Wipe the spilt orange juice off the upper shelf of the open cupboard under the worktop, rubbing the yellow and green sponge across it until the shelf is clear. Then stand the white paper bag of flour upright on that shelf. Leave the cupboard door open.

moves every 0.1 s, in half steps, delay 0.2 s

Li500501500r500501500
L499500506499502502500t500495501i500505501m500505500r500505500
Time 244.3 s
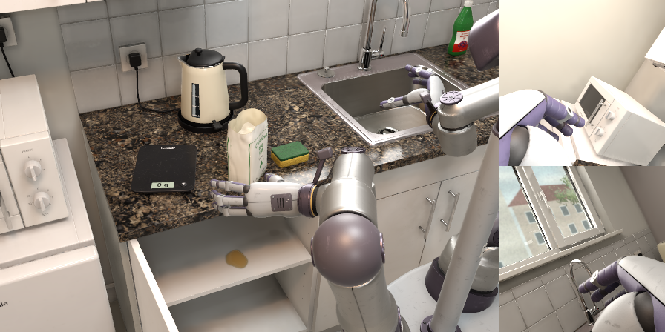C536 R594658554438531573562463569106t516488636i528615637m506616638r482616634 L498673475455538581589510545106t517512636i528385637m505384638r482384634

L500498516501506503500i499506501
L498498534500514507500t500494501i499506501m500505500r500505500
L495496551502522513500t500494500i500505500m500505500r500505500
L495496565501528514500t500496500m500505500r500505500
L497494571501532514500t500496501i500501500m500502500
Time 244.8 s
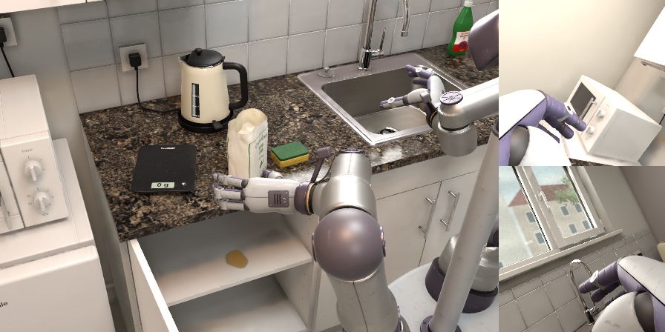C536 R594658554439531573562463569106t516488636i528615637m506616638r482616634 L498672482461535585592515536097t517505637i528393639m505390638r483390634

L497496573500534516500t500487501i500507501m500505500
L501496571498534515500t499500500i500501500m500501500
L505496569496536514500t500503499
L507496565496536514500t500507499
L509496562494534513500
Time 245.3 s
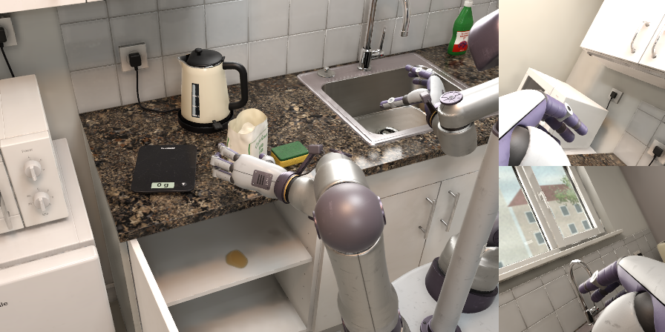C536 R594658554439531573562463569106t516488636i528615637m506616638r482616634 L499671502485533593596528505088t516500637i527396639m505395638r483394634

L513494559493534515500
L516492559493534515500
L518490558492534514500
L519490556490534513500
L520490555490534513500
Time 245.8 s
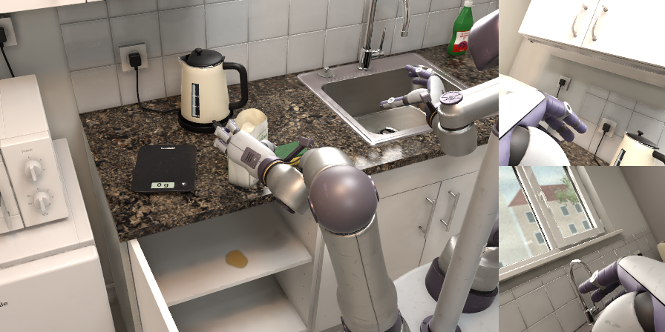C536 R594658554439531573562463569106t516488636i528615637m506616638r482616634 L504670518511539591588539473091t517502637i527395638m505394638r483394634

L521492557485532512500
L521492557482532510500
L521492557477528507500
L521492557475526503500
L528490557472524499500
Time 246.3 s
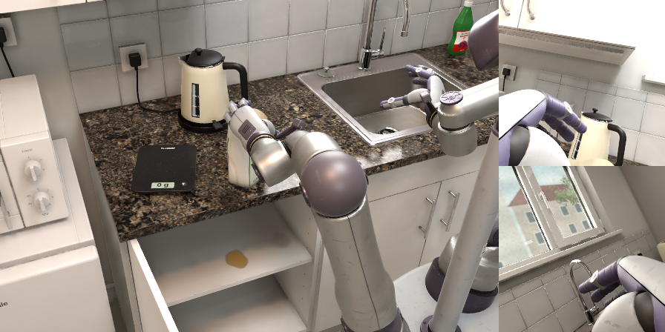C536 R594658554439531573562463569106t516488636i528615637m506616638r482616634 L510669533532555577572540443091t517502637i527395638m506394638r483394634

L532490555469522497500
L543488552469520497500
L548490548469520500500
L552494548471518506500
L555500552472516511500
